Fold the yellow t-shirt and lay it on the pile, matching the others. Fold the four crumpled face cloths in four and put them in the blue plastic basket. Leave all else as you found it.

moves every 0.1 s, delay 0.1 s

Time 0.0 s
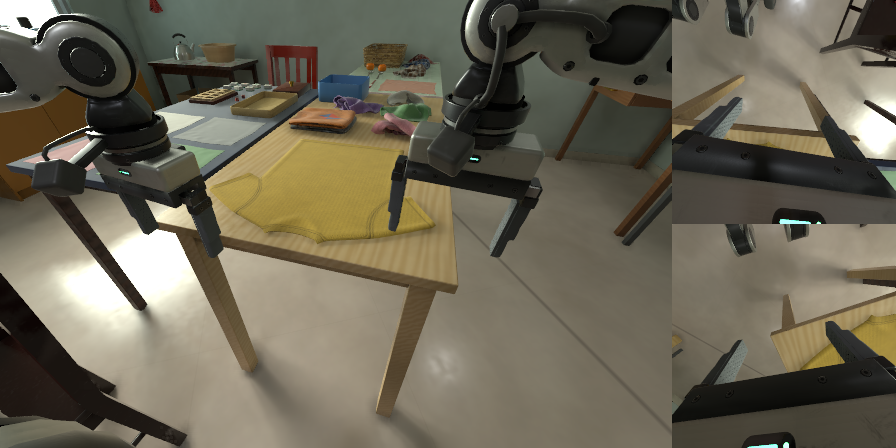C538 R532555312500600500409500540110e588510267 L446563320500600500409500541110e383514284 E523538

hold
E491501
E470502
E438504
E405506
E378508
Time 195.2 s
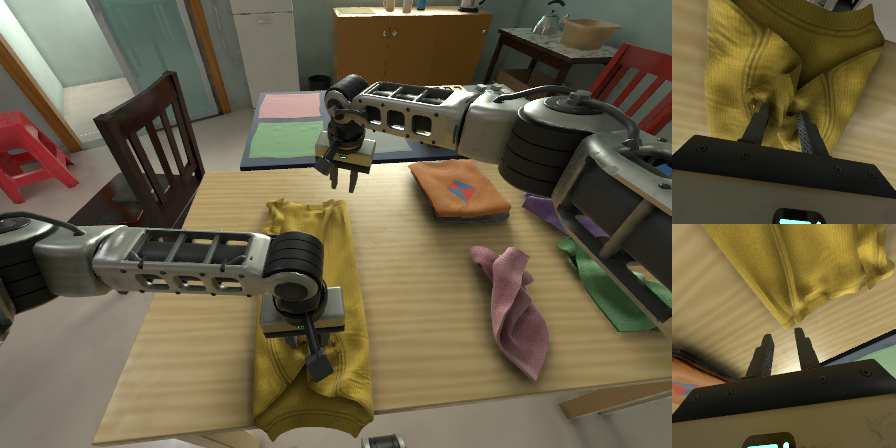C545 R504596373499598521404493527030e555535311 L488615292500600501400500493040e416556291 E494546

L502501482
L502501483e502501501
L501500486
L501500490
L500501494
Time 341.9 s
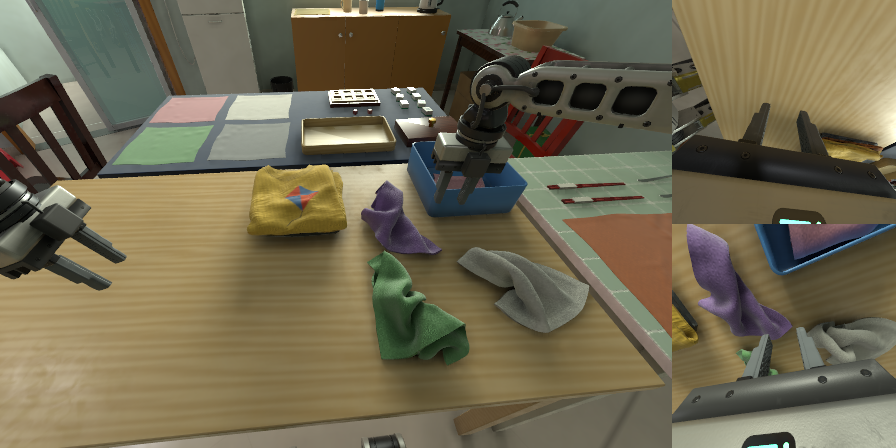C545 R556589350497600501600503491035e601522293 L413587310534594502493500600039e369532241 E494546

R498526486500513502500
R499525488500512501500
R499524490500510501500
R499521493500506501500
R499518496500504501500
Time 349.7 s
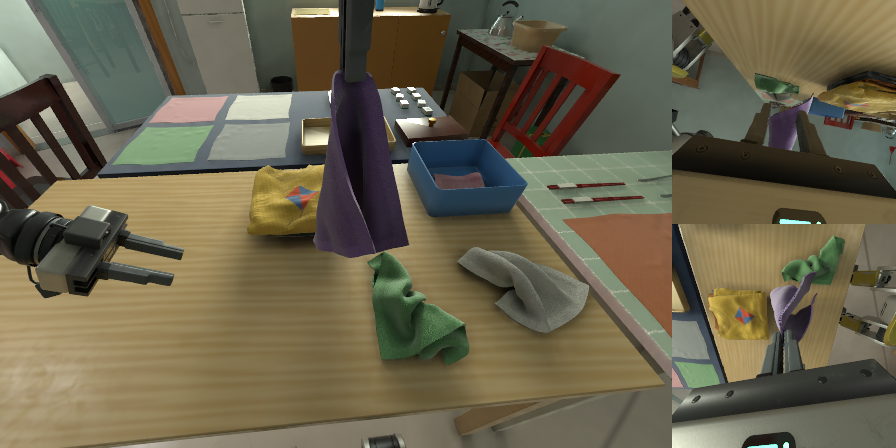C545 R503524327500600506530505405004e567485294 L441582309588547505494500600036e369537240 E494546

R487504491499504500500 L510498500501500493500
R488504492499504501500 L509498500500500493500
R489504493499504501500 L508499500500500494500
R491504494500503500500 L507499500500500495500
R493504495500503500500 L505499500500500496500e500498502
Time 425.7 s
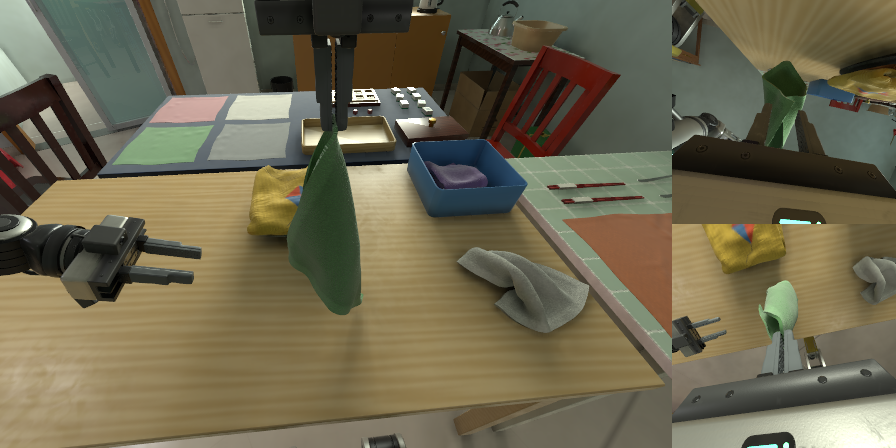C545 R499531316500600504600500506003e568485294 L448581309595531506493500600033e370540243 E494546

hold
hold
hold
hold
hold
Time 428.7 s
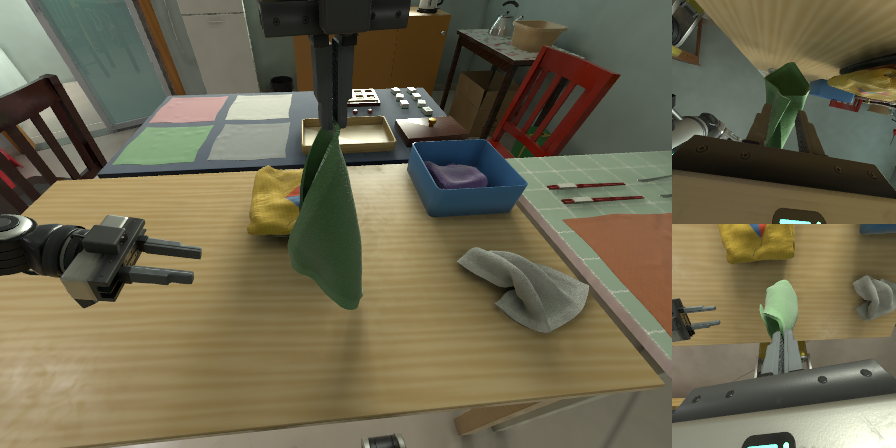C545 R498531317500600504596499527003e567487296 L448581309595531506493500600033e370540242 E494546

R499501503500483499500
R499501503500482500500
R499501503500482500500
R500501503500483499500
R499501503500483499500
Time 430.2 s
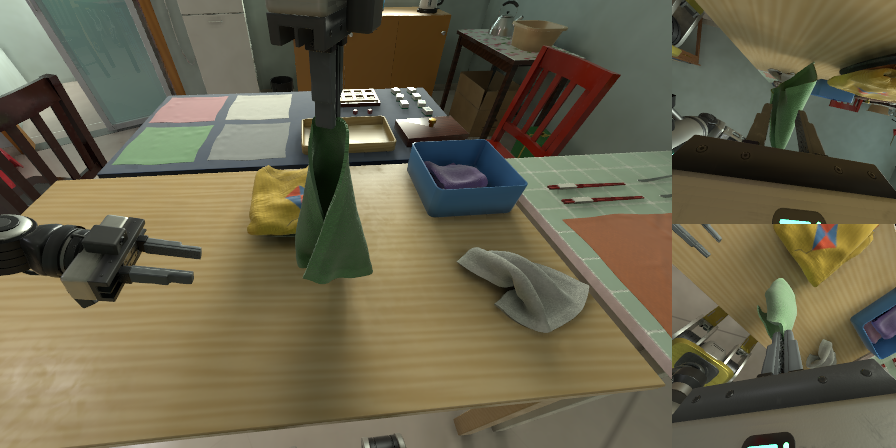C545 R497533321500600503537497593003e565494301 L448581309595531506493500600033e370540242 E494546

R499501501501495500500
R500501500500498500500
R500500500
hold
hold
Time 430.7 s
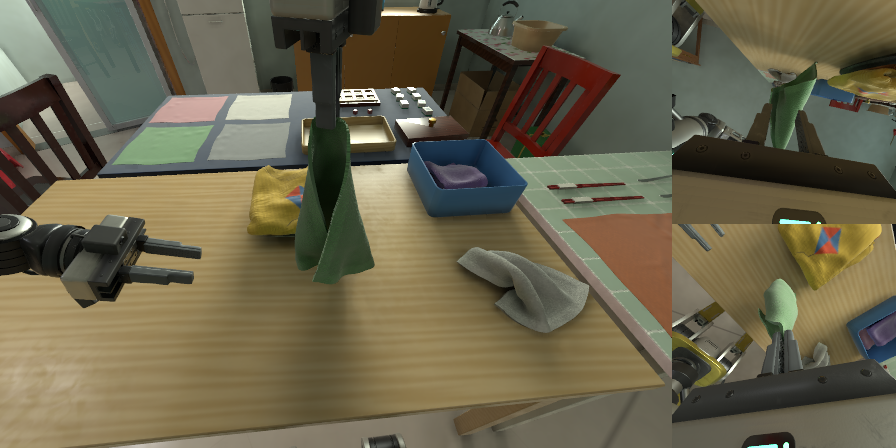C545 R497533322500600504532497595003e565494301 L448581309595531506493500600033e370540243 E494546

hold
hold
hold
hold
hold
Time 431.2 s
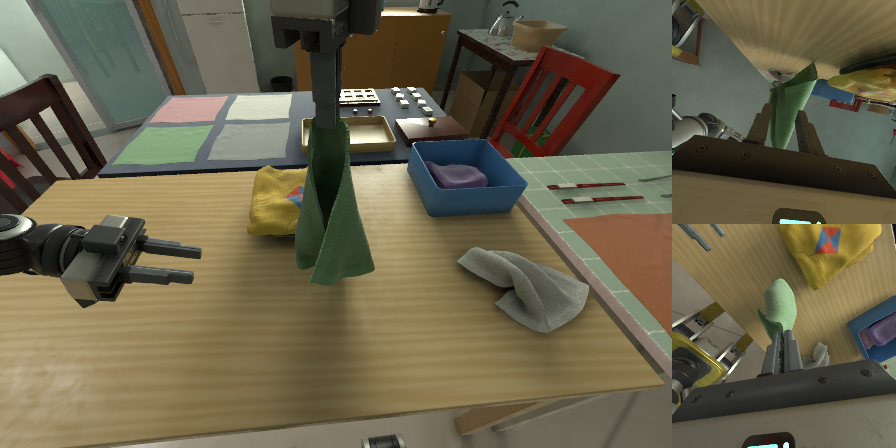C545 R497533322500600504532497595003e565494301 L448581309595531506493500600033e370540242 E494546

hold
hold
hold
hold
hold
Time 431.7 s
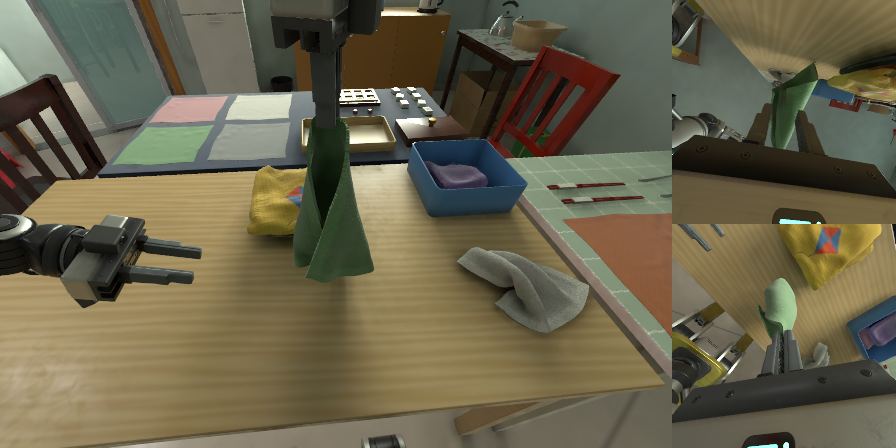C545 R497533322500600504532497595003e565494301 L448581309595531506493500600033e370540242 E494546

hold
L505500500500501499500e501499505
L510500499500501498500
L515501499500501497500
L518501499500501496497
L521500499499501495500e504513507
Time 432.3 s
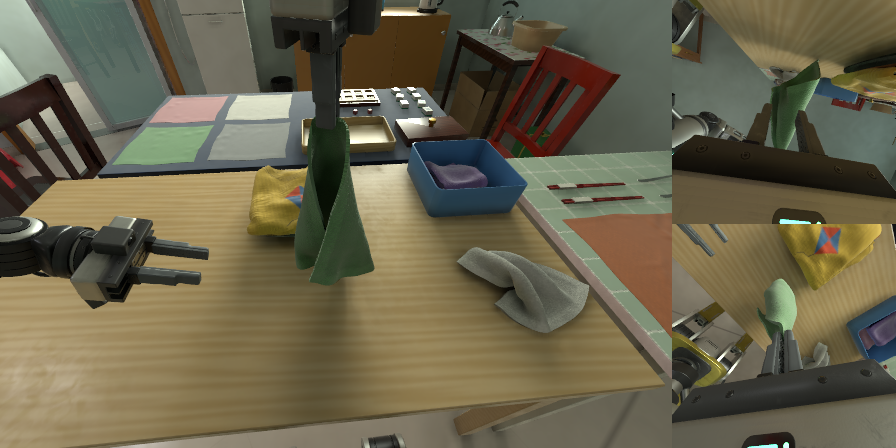C545 R497534322500600504532497595003e565494301 L451582308596529505495501600033e371540245 E494546

L523501498499501494500e505518506
L526502498499502494500e506519508
L527501499499502494500e508519510
L527500499499502494500e508518509
L526501498499502494500e509520508
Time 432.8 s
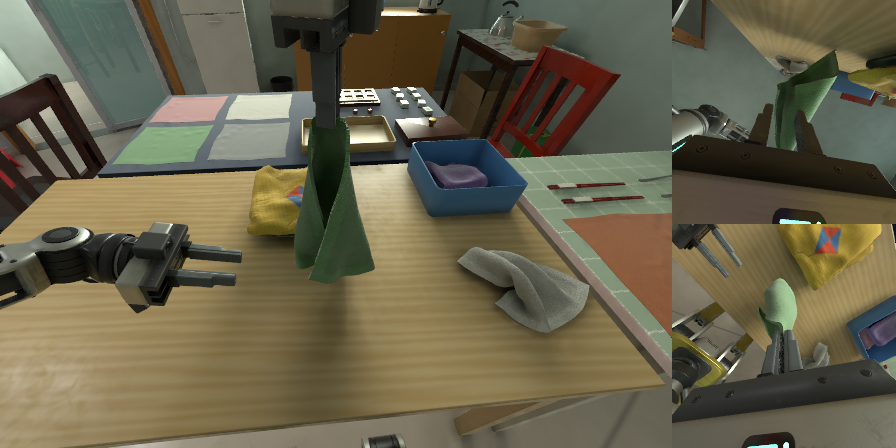C545 R497533322500600504532497595003e565494301 L465582308598518501498503600030e374549249 E494546

L525501499499501494500e510522507
L523501499499501495497e511521506
L521501499500502495500e511520505
L518501499500501496500e511519504
L514501499499501497500e508515502
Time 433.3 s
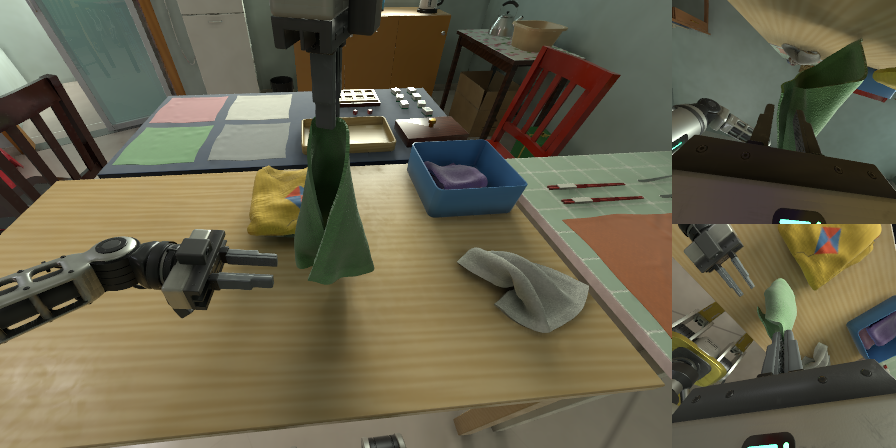C545 R497534322500600504532497595003e565494301 L478582307600508498502504600027e380560253 E494546

L510500499499500498500e506510501
L505500500500500499500
hold
hold
L503500500
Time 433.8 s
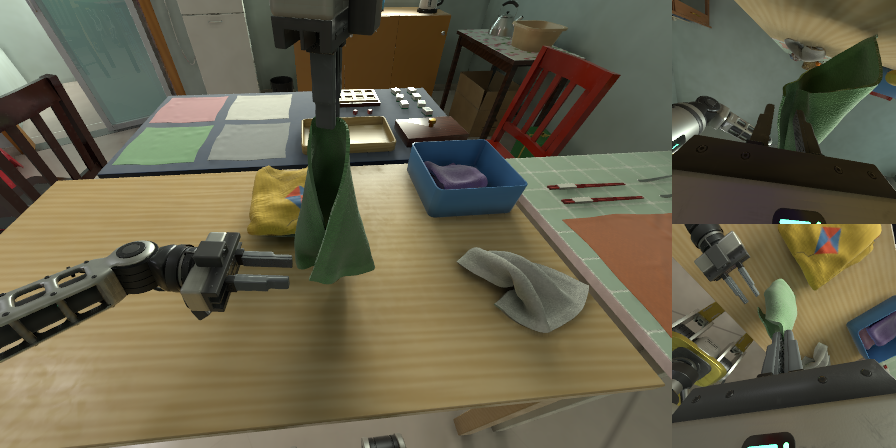C545 R497534322500600504532497595003e565494301 L482583306600504497503505600027e382565254 E494546

L507500499
L511500497e505509500
L513501497500500500497e507511499
L514501497e508512500
L515500497e508511501
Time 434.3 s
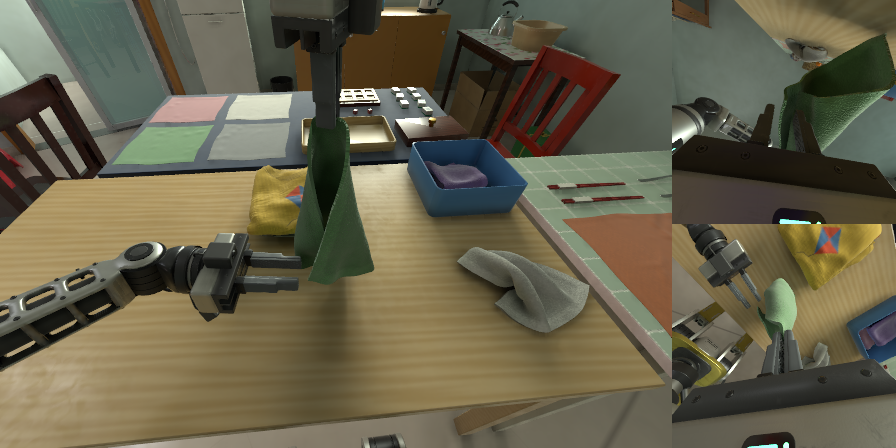C545 R497533322500600503532497595003e565494301 L487583305600504497503505600024e384568254 E494546

L515501497
L513500498
L510501498
L507500499
L504500499
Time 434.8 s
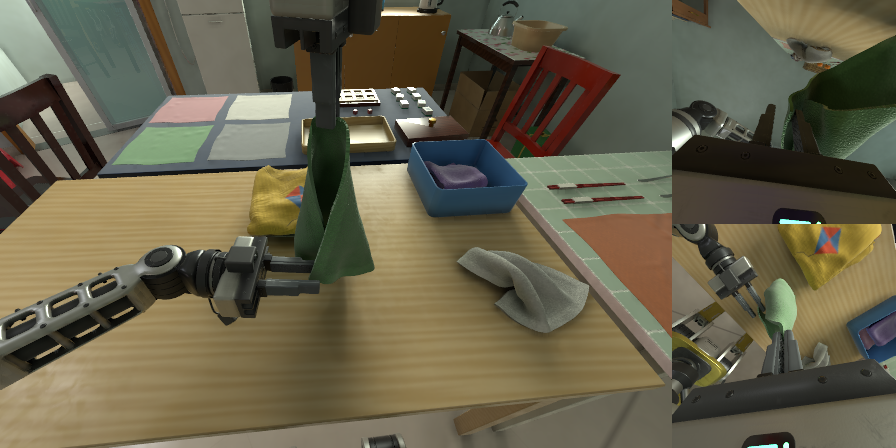C545 R497533322500600504532497595003e565494301 L494583304600504497503505600024e388572255 E494546

hold
hold
L500500500500500500475
hold
hold
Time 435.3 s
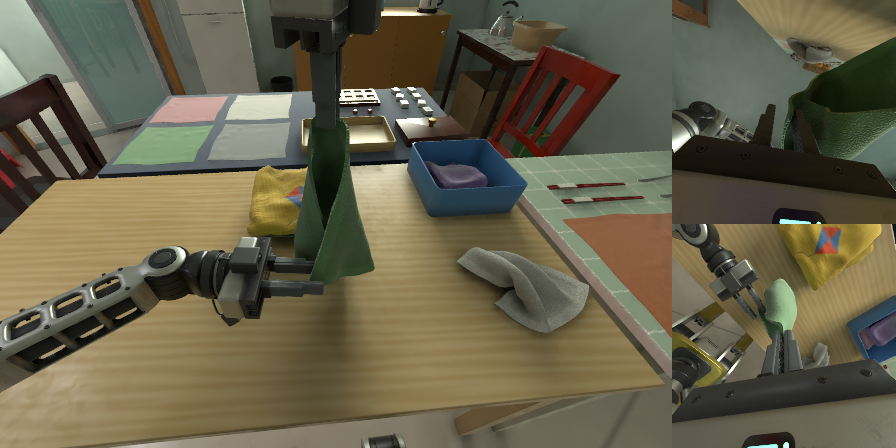C545 R497533322500600504532497595003e565494301 L495583304600504497503505600016e388572255 E494546

hold
hold
hold
hold
hold
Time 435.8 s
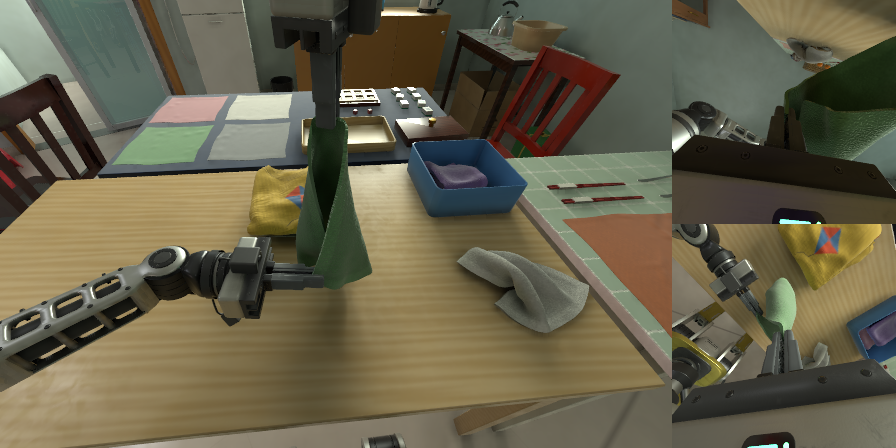C545 R497533322500600504532497595003e565494301 L495583304600504497503505600003e388572255 E494546

hold
hold
hold
hold
hold
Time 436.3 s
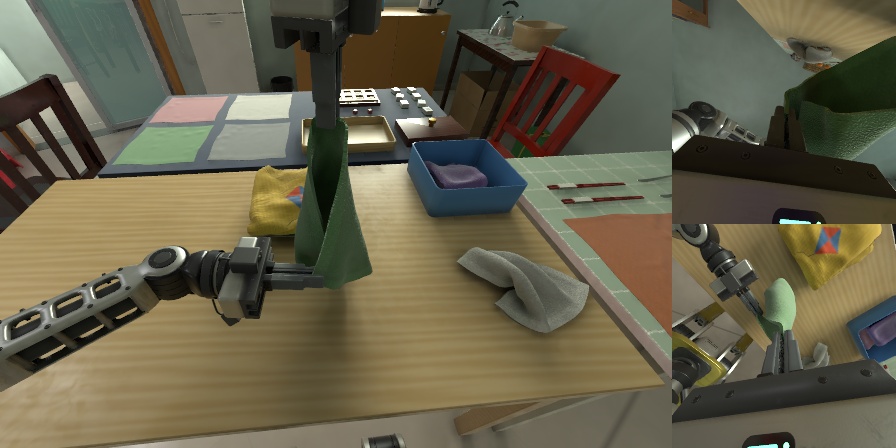C545 R497533322500600504532497595003e565494301 L495583304600504497503505600003e388572255 E494546

hold
hold
hold
hold
hold
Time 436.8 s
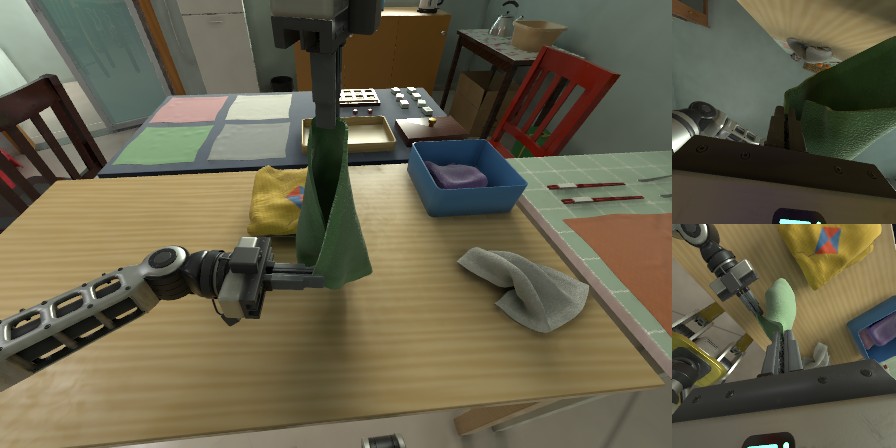C545 R497533322500600504532497595003e565494301 L495583304600504497503505600003e388572255 E494546

R500501500500503500500 L498500500500500501500
R501501500500507500500 L496501500500500504500
R502501500500512500500 L495501500500500505500
R502501500500515500500 L494501500500500505500
R502502499500517501500 L493500500500500506500
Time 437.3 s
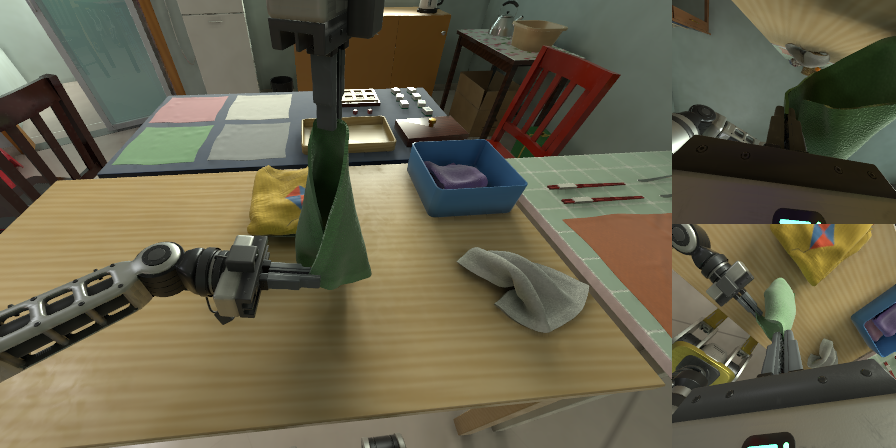C545 R498534322500600503544497590003e565494301 L493583304599510497502505600003e387570256 E494546

R502502499500518501500 L492500500500499507500
R503502500499518500500 L492500500500499507500
R502502500499518500500 L491500499500500507500
R502502500500519501500 L490499500500500507500
R503502500500519501500 L490499500499500508500
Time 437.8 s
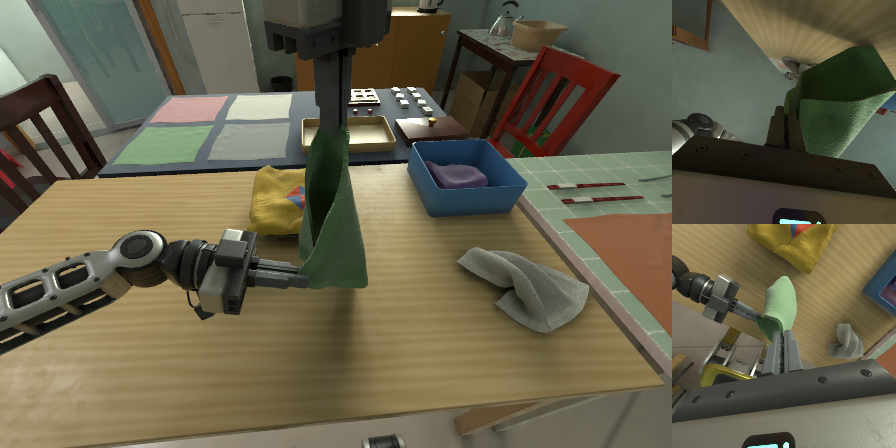C545 R499535322500600503571498570003e567493300 L489583304597522498501505600003e383564256 E494546

R503502500500518500500 L489498500499500508500
R503503500500518500500 L488498500500500508500
R503503499500518500500 L487497500500500509500e493482501
R503503499499518500500 L487496501500500509500e493481501
R503502500499518501500 L486495501500500509500
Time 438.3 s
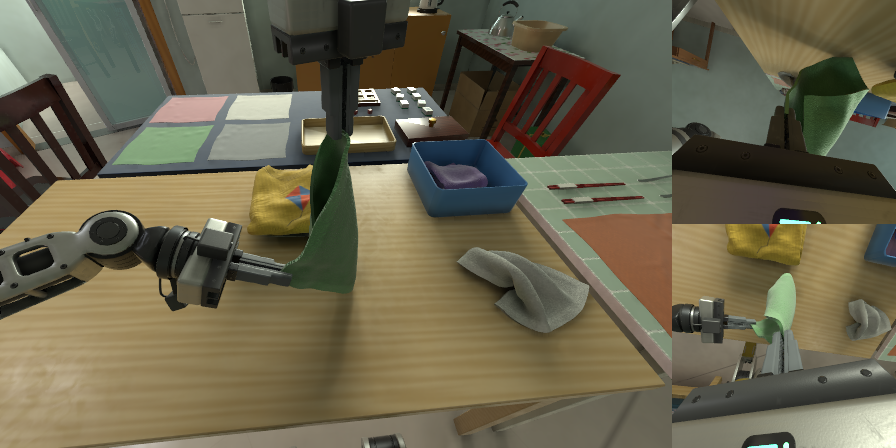C545 R500537321500600502591499542003e568492299 L482582304593538498500505600003e379555256 E494546

R503502500499518500500 L486495501500500509500
R504503499498518500500 L486494501500500510500
R503503500497518500500 L485493502500499510500
R503503500496518500500 L485492503500499509500
R503503500495518500500 L485491503500500509500
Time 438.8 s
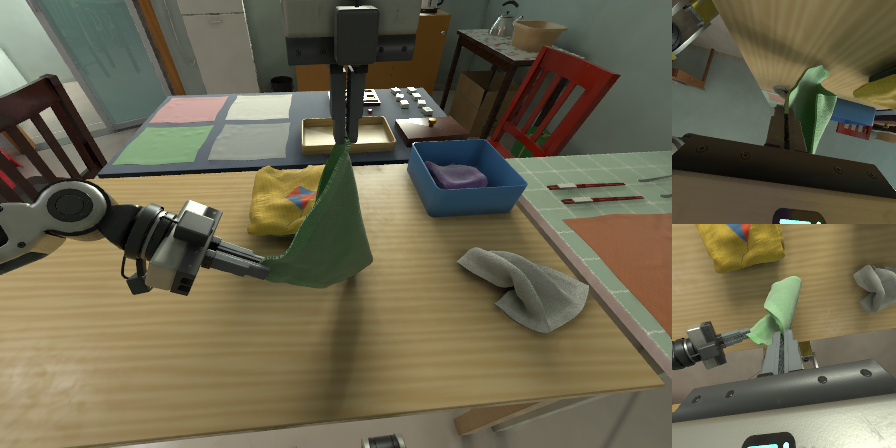C545 R502538321500600498600500509003e570491298 L474579305584554499498505600003e376547256 E494546

R503503500495517500500 L486490503500500510500
R503503500494517500500 L486489503500500510500
R503503499494517501500e504500499 L487489503500500509500
R504503499494517502500 L487488504500499509500
R503502499493517502500 L488488504499499509500
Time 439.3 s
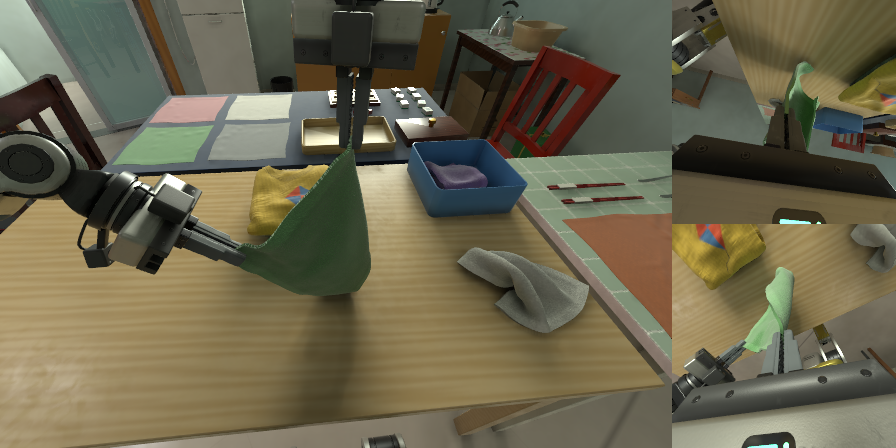C545 R504540321497599488597501477003e571492298 L467573307574568499498504600003e375541256 E494546

R503503500493517502500 L489488505499500509500
R503503500493516503500 L490488505500500509500
R503503500493516504500 L491487504500500509500
R503502500493516504500 L492487504500500509500
R503503500493516504500 L492487505500499509500
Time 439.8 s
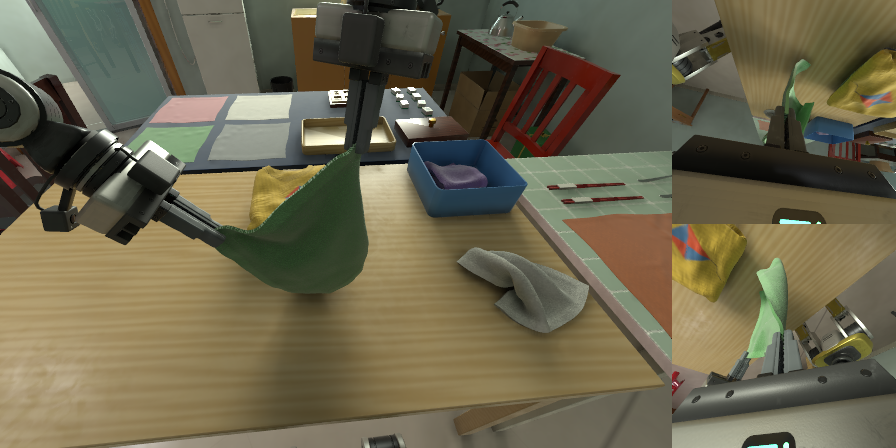C545 R505542321485596478585501448003e576494298 L461566309561579499496504600003e376536260 E494546

R503503499494516505500 L493487505500499509500
R504503499494516505500 L495487504500500509500
R503502500494516506500 L496488504500500509500e505487511
R503502500494516506500 L496489505500500508500
R503502500495517506500 L496489505500499508500
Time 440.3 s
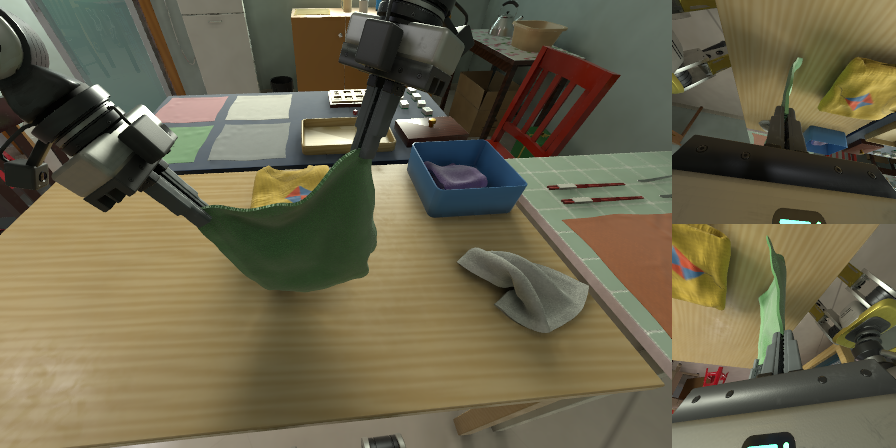C545 R507543321469591474566501425003e584498296 L458559312547588500495503600003e379530266 E494546

R502503500495517506500 L496489504500499508500
R502502500496516507500 L497489503500500508500
R503502500496516507500 L498490504500500508500
R503502499497516506500 L499491504500499508500
R503502499497516506500 L499491504500499507500
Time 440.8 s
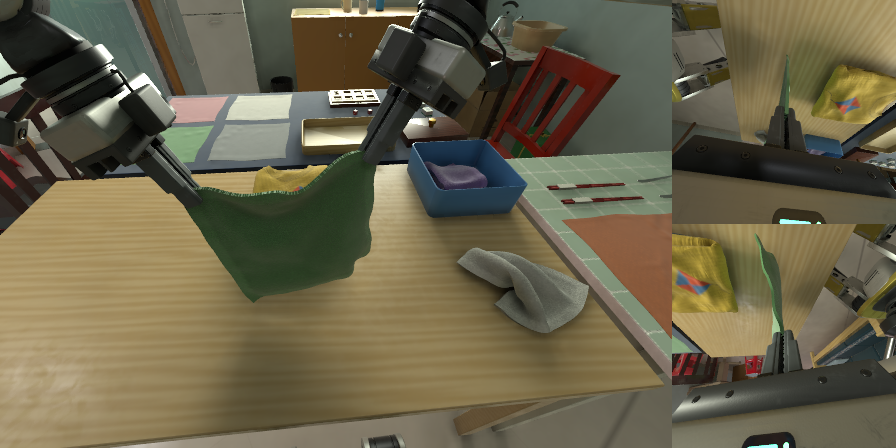C545 R509545321450584479539501408003e594502292 L456554314533594500494502600003e383525271 E494546

R502502500498516506500 L499492503500500507500
R502502500498514506500e516503487 L499492503500500507500
R503502500498510506500 L500493503500500507500
R503502500499507505500 L500493503500500507500
R502502500499506504500 L500494503500499506500
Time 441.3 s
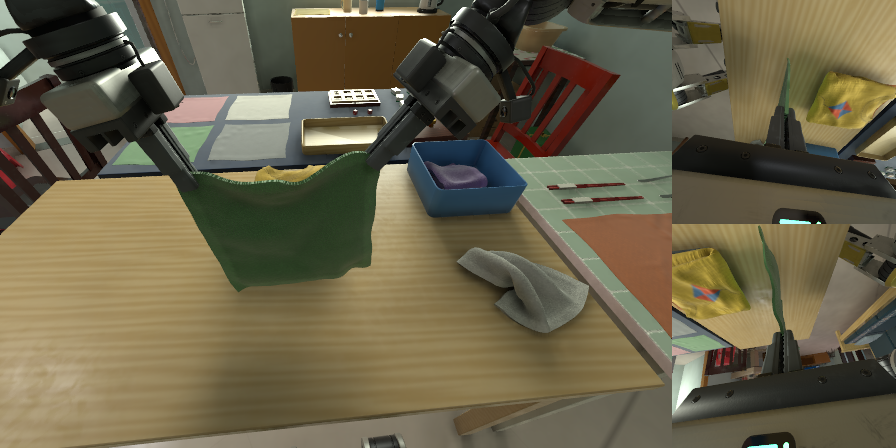C545 R510545320437577490516500401003e603504285 L456549316520598500494501600003e388520277 E494546

R502502500499505503500 L500495502500499506500
R502502500500505502500 L500495502500500505500
R501502500500505502500 L501495502500500504500
R501500500500503501500 L500498501500500503500
hold
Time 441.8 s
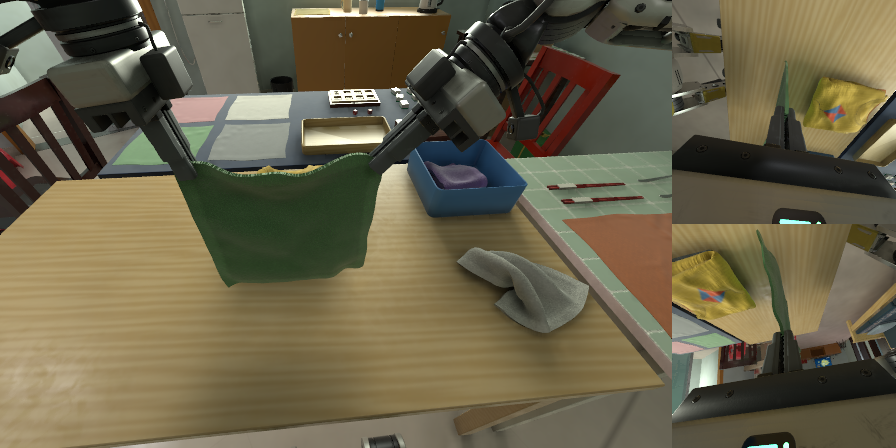C545 R511546320433574496507500400003e607507282 L456546317510599500494500600003e392516280 E494546

R500500500
hold
hold
hold
hold
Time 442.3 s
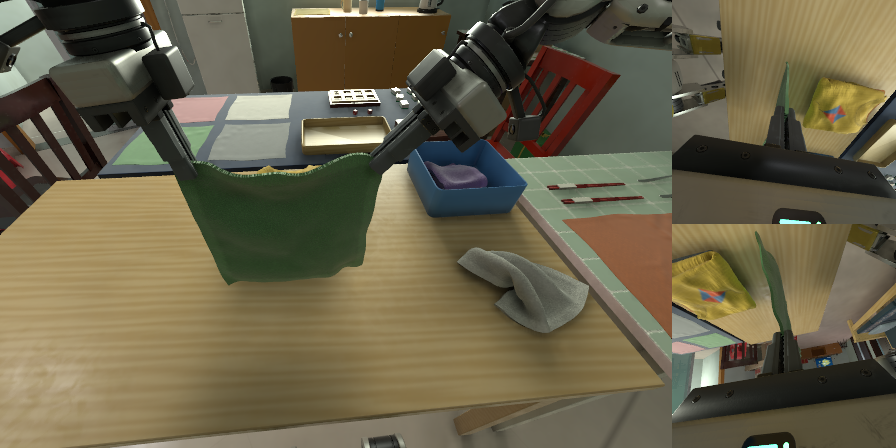C545 R511546320433574496507500400003e607507282 L456547317510599500494500600003e392516280 E494546

hold
hold
hold
hold
hold
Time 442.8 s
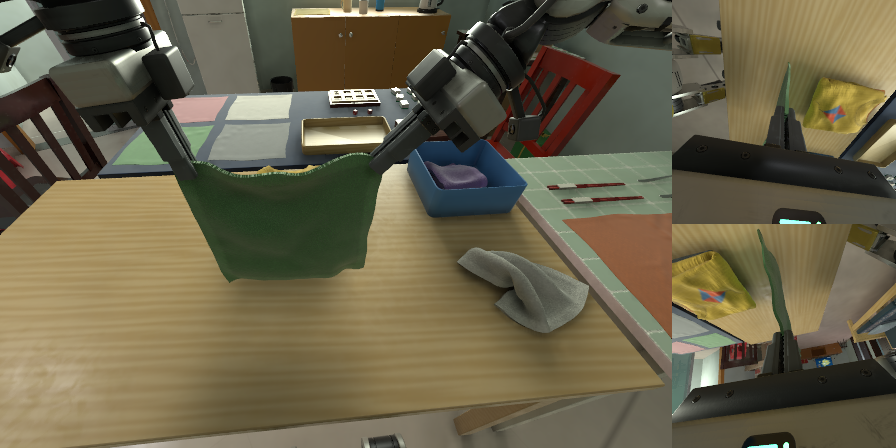C545 R511546320433574496507500400003e607507282 L456547317510599500494500600003e392516280 E494546

hold
hold
hold
hold
R501503500 L500503500
R501507500 L499507499
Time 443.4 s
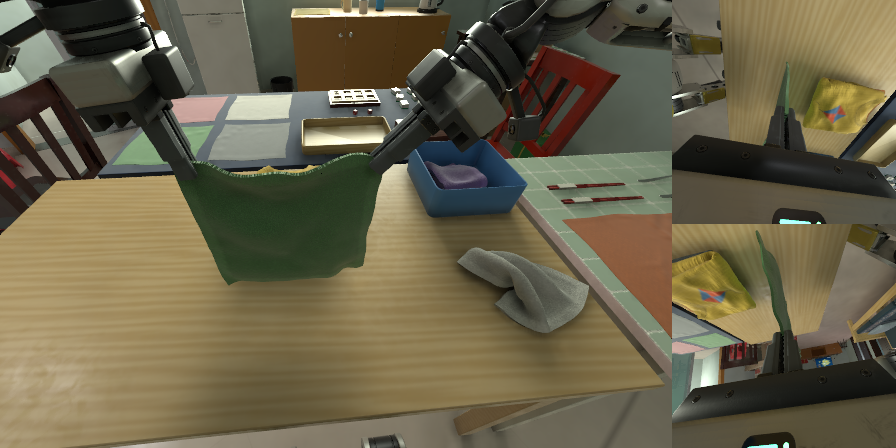C545 R511546320433574496507500400003e607507282 L456547317510599500494500600003e392516280 E494546

R501511499 L499510499
R502512499 L499512499
R502513499 L499513499
R501513498 L500513498e496504497
R500512497 L500512497e497501497
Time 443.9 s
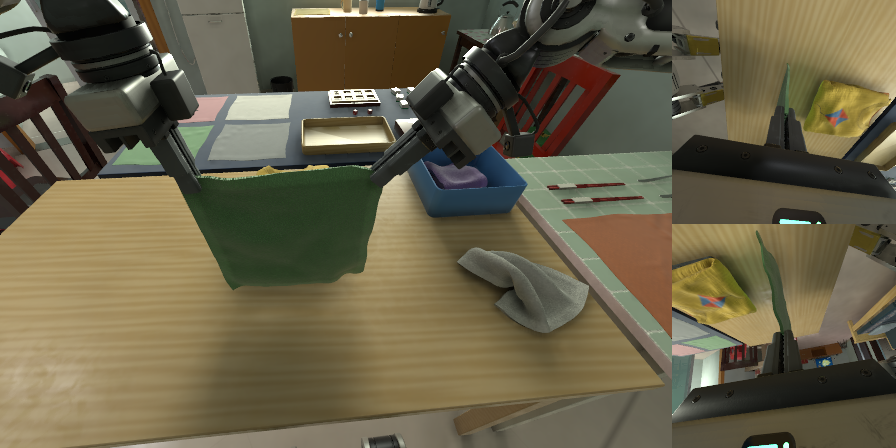C545 R512552320433574496507500400003e608509282 L455552316510599500494500600003e391519280 E494546

R500511497 L500511496
R501511495 L500511495
R501511494 L500511494
R501510493 L501511493
R501511492 L501511492
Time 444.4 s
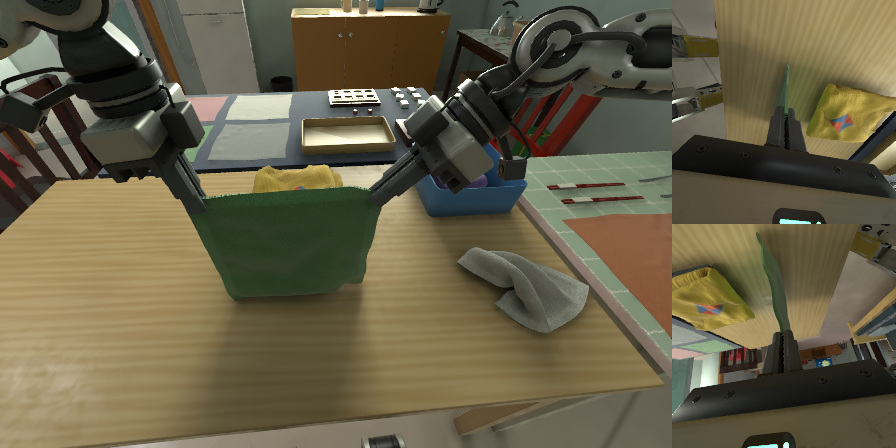C545 R512558318433574496507500400003e609511281 L455558314510599500494500600003e389521278 E494546

R501513490 L500512490
R501514488 L500513489
R501514487 L501514487
R501514485 L502515484
R501515482 L502515482
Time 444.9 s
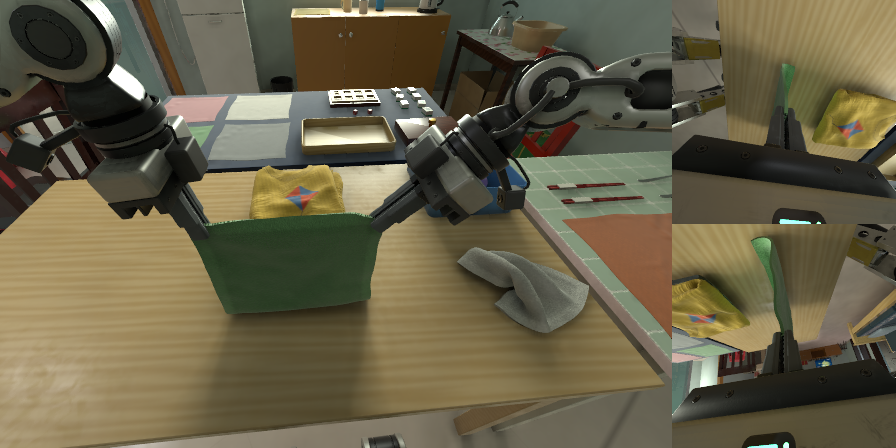C545 R512565312433574496507500400003e611513280 L456565308510599501494500600003e387524276 E494546

R502515482 L501515482
R502515482e503501495 L501515483
R501515483 L501515483
R502515483499501499500 L501515482499500500500
R502515482498500499500 L501515482498500500500
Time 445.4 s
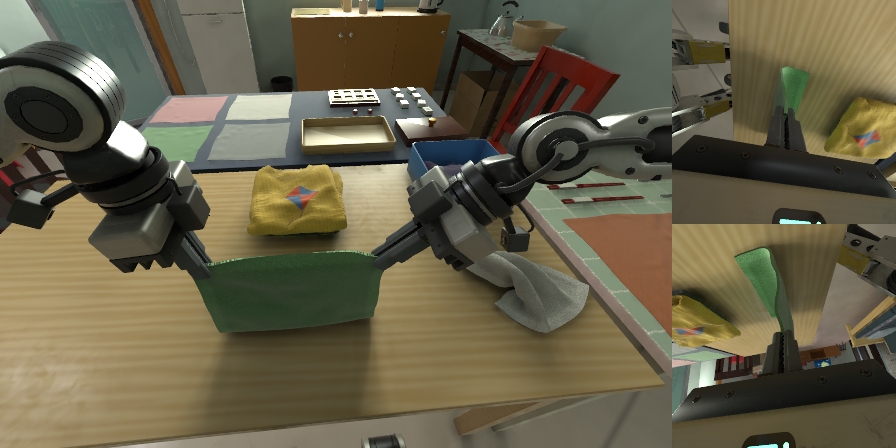C545 R513573302433574496507500400003e614515277 L456573299510599501494500600003e384527273 E494546

R502515481497500499500 L502515482497499500500
R502516481496500499500 L501516482496499500500
R501515483495500498500 L501515482495500499500
R501515485494500498500 L501515484494500499500
R501514488494500498500 L501514488494500500500
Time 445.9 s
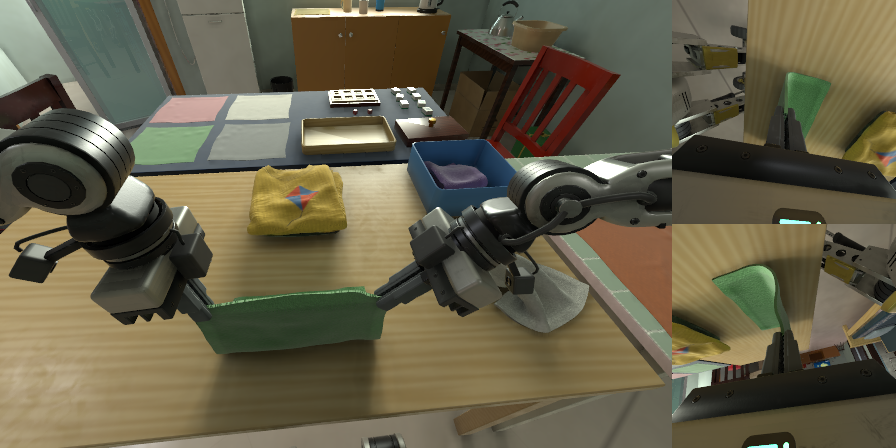C545 R513582292435575491506494400003e614517277 L457582289511599495494506600003e382532271 E494546

R501514492493500498500 L501514493494500500500e500503501
R501513497493500497500 L500513497493500499500
R500512501493500497500 L500512501493500499500
R500511503493500497500 L500511503493500500500
R500510505493499497500 L500510504493500500500
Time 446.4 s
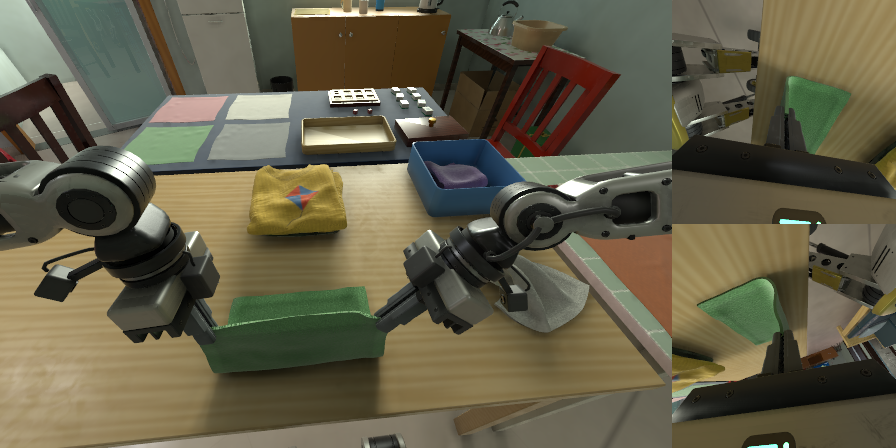C545 R514589289438576482506482402003e612519281 L457589285512598483494518598003e383534271 E494546

R500510506493499497500 L499510505492500499500
R499510506493500497500 L499510506492500499500
R499510506493500497500 L500510506493500500500
R500510507494499498500 L500510507494500500500
R500510508495499498500 L499510509495500500500
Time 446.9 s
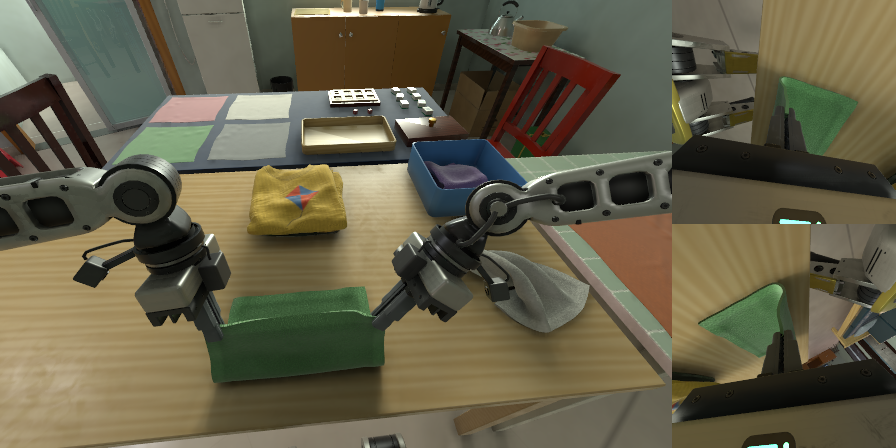C545 R513595292442576471506468405003e607522287 L457595288512594469494532595003e385538274 E494546

R499511510496499497500 L499511510496500500500
R499512512496499497500 L499512512496500499500
R499512514496499498500 L498512514496500499500
R499512515496500498500 L498512515496500500500
R499511516496500498500 L499512516496500500500
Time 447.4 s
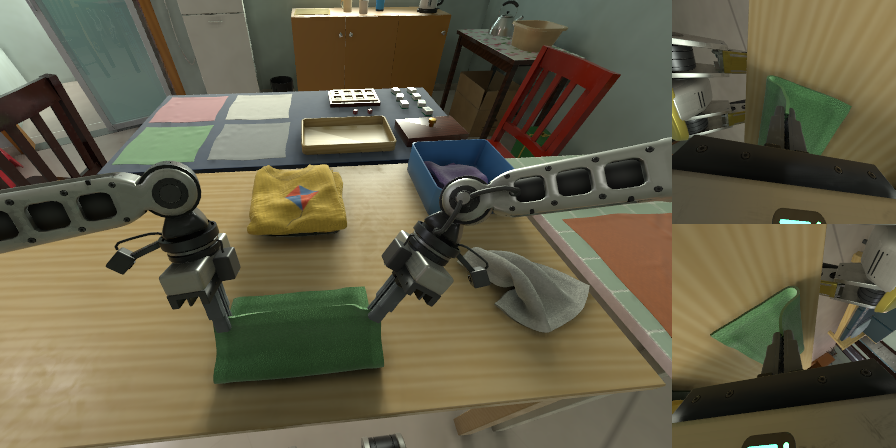C545 R513601298446576464506460408003e602526293 L457601294513591461494540592003e389542277 E494546

R499510515497499498500 L499510515497500500500
R499509514497499498500 L499509513497500500500
R499507511 L499507510
R499506508499500499500 L499505508499500500500
R500503504 L500503505
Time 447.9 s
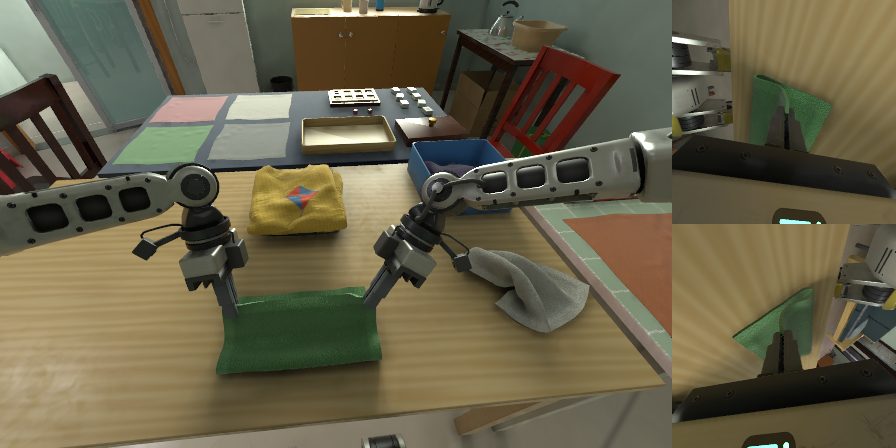C545 R513606305449575459506455411003e596529297 L456606302513589456494545589002e394545281 E494546

hold
hold
R500500500
hold
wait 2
R500502502498500499500 L499502502498500500500
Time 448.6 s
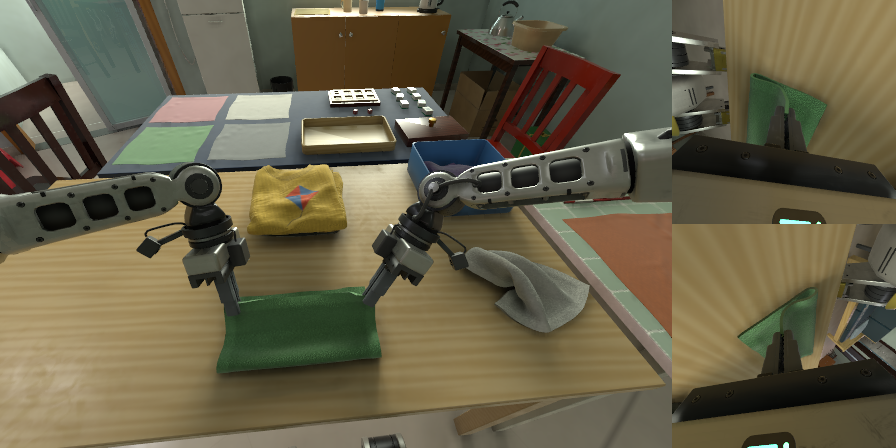C545 R512607307449576459505455411003e595530298 L456607303513589456495545589002e394545282 E494546

R499504505497499499500 L498504504497500500500
R498506508497499499500 L498507505497500500500
R498507509497500499500 L498508506497500500500
R498507510496500499500 L498509507496500500500
R497507510496500499500 L498509507496500500500
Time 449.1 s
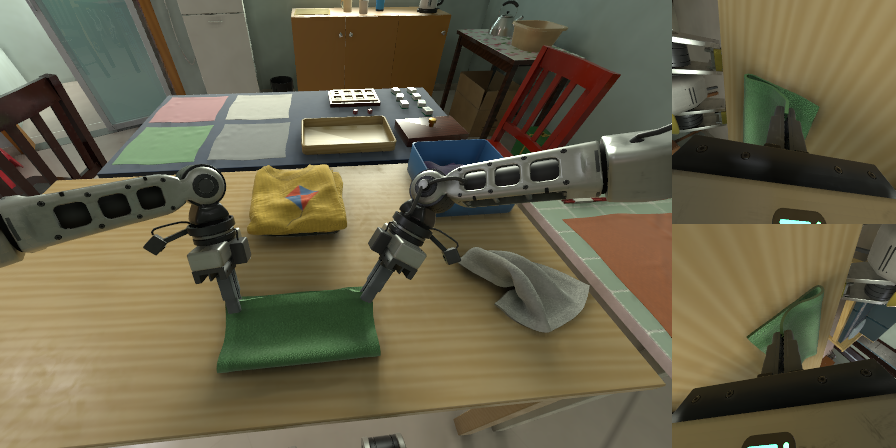C545 R512610310451574455505450413003e591532300 L455610306513586452495549587002e397547283 E494546

R498506508497500499500 L498507506497500500500
R499505505 L499505504498500500500
R499502503499500500500 L500503502
hold
hold
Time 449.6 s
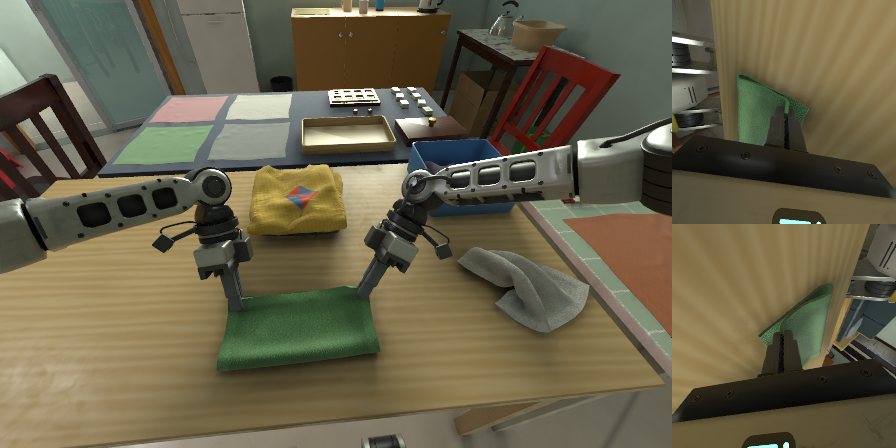C545 R511612313451573452505447415003e587535302 L455613308513584448495553585002e400549285 E494546

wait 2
R500499500500500500516 L500498500499500500517
L500498500500500500500
hold
R501499501 L499499501
R503496503 L499496503
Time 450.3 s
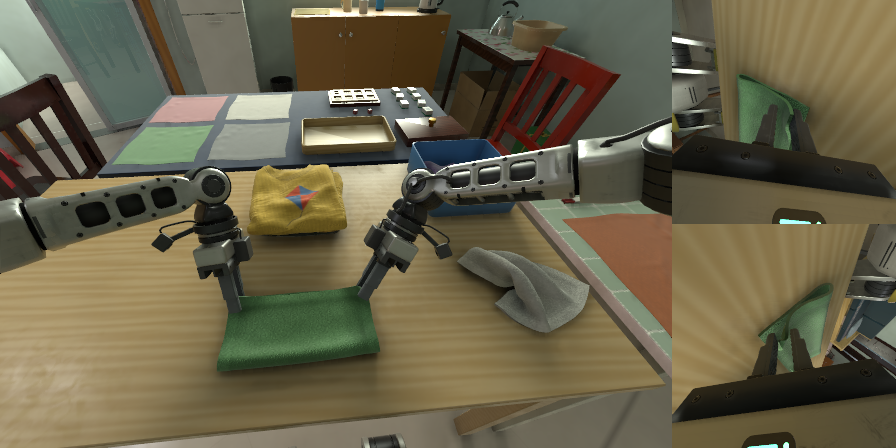C545 R511612313451573452505447415019e587535302 L455612308513585448495553585019e400549285 E494546

R506492506500500500503 L499492506500500500503
R508489508 L499488508e502491504
R508488509 L498486509
R507488508 L497486508
R506489506500500500504 L497487507
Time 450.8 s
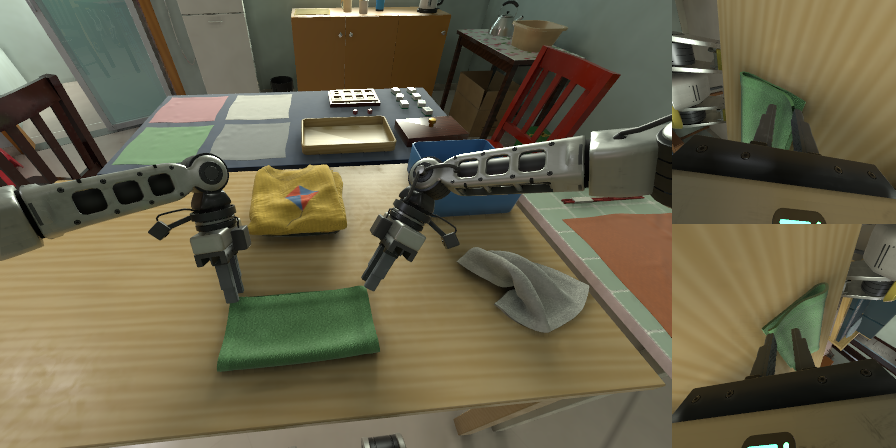C545 R514607316451573452505447415022e589533302 L454608311513585448495553585022e401546286 E494546

R503492503501498500500 L497488504500500499500
R499494500502496500500 L497490501501500499503
R495495498503494500500 L496491500502499499500
R493495497504491501505 L495490500503499498500
R492496496506488501500 L494490499505499498500
